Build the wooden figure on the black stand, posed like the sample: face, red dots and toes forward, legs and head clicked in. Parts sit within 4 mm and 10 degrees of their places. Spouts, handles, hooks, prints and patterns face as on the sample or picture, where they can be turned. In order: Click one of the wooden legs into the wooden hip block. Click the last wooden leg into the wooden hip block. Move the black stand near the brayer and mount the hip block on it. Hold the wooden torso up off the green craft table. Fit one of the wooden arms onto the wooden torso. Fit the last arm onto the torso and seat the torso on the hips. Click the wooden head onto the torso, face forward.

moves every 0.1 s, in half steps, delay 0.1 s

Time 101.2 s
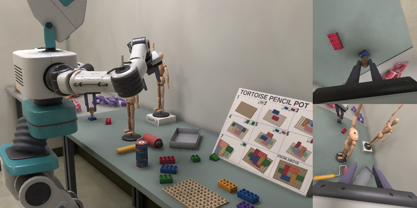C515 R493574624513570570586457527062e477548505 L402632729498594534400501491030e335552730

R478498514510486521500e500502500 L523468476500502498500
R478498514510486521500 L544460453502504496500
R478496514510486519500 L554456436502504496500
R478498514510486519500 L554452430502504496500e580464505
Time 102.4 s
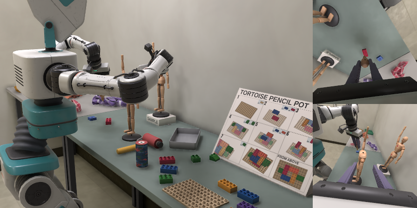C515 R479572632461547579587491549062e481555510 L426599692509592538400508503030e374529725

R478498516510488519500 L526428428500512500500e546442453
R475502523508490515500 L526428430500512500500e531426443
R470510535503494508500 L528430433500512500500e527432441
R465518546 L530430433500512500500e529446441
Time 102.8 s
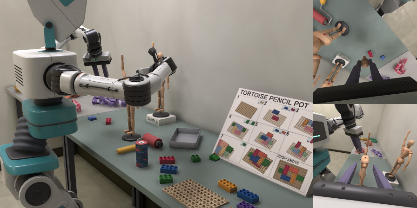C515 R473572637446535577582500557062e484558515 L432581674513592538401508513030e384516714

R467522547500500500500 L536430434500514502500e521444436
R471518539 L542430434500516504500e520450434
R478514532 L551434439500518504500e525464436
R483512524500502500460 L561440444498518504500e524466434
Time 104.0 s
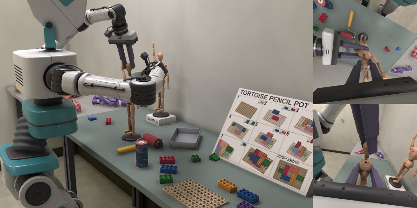C515 R465577649446534577582500557037e488561524 L467558647515594531410500543030e405503680

hold
hold
hold
hold
L498504498500496498500
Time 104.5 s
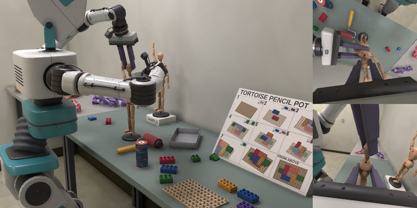C515 R465577649446534577582500557037e488561524 L467559648515594531410500543030e405504680

L498510498500494498500
L498510498
L500508498
L500508500
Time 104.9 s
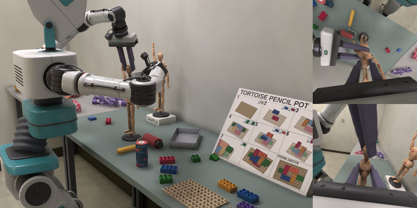C515 R465577649446534577582500557037e488561524 L467560647515594532409501541030e405504680

L500508500
L500506500
hold
hold
L500510500
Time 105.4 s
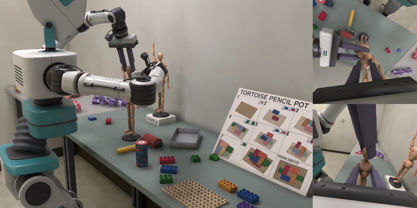C515 R465577649446534577582500557037e488561524 L467561647515594532409501540030e406504681

L500516500500500500500
L500518500
L500518500
L500522500
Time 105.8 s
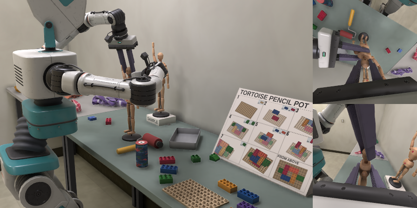C515 R465577649446534577582500557037e488561524 L467563647516593532409502540030e406505681

L500528500
hold
hold
L502520500
L502510500
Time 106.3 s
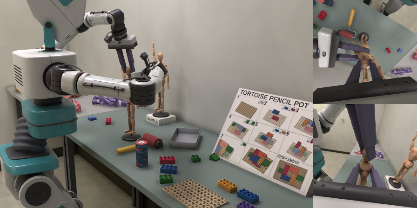C515 R465577649446534577582499557037e488561524 L467563647517593532408502540030e406505681

L502502500
R500500500 L500496500e496494496
L500494500
hold
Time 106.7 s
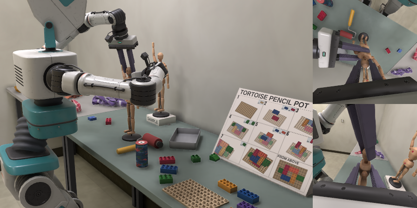C515 R465577649446534577582500557037e488561524 L467563647515594532409501540030e406505681

hold
hold
R500502500500500500516 L500500500500500500516
L500502500
hold
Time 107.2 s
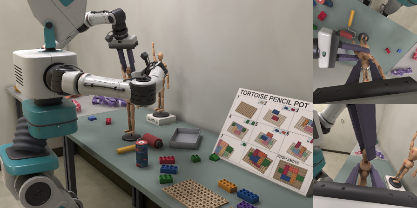C515 R465577649446534577582500557037e488561524 L467563647515594532409501541030e405505681

hold
hold
hold
hold
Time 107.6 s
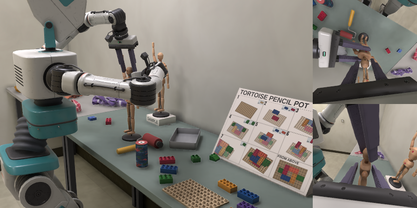C515 R465577649446534577582500557053e488561524 L467563647515594532409501540046e405505681

hold
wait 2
R512492483 L498478498494504495500
R526484463 L497454494489508491500
R536478448498500498500 L485438488483510488500
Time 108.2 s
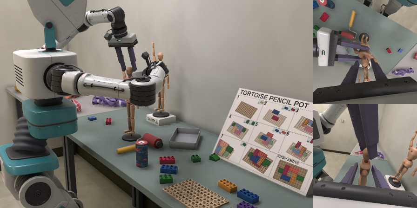C515 R467576647446534577582500557053e487561523 L467559647518594529409504542046e405504682

R543474438496500498509e482478460 L472432481479514488516
R550474429493502495500 L457428475478516485500e445480542
R553478425487502490500 L449428470478516483500
R550482429481504488500 L449432470479514486500
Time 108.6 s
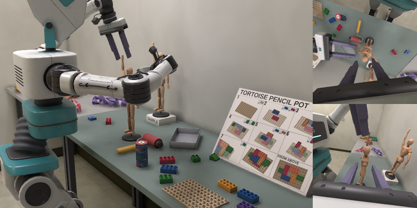C515 R477571632448539576583500556053e483557514 L459544642531594511416521550062e395501690

R545488437479504488500 L457442475481512488500
R538492448481504490500 L466454480483510490500
R529494461487502492500 L474466485487508494500
R514496479493500495500 L485480492494504497500
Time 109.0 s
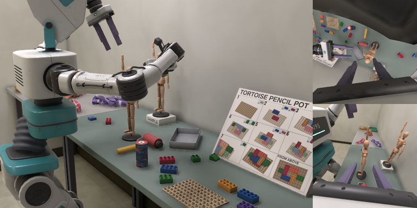C515 R486568619454553571584500554062e480552509 L450532637540592496423536553062e386499697

hold
hold
hold
hold
hold
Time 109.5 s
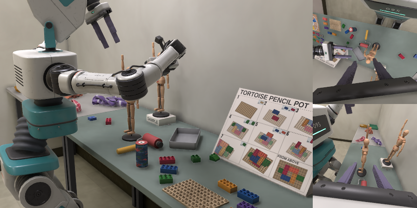C515 R487568618455555570584500554062e480552509 L449530636541591494424537553062e385499698

R500500502
hold
hold
hold
hold
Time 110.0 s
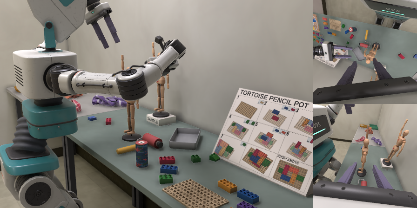C515 R487568618455555570584500554062e480552509 L449530636541591494424537553062e385499698

hold
hold
hold
hold
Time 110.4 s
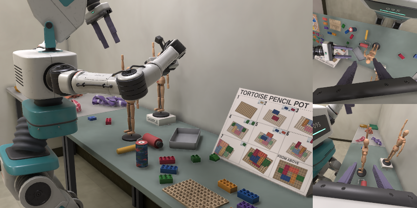C515 R487568618455555570584500554062e480552509 L449530636541591494424537553062e385499698

hold
hold
hold
hold
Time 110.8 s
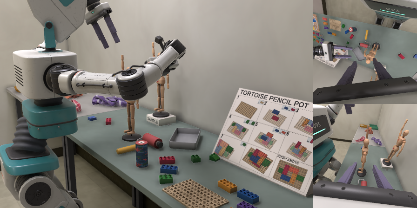C515 R487568618455555570584500554062e480552509 L449530636541591494424537553062e385499698

done
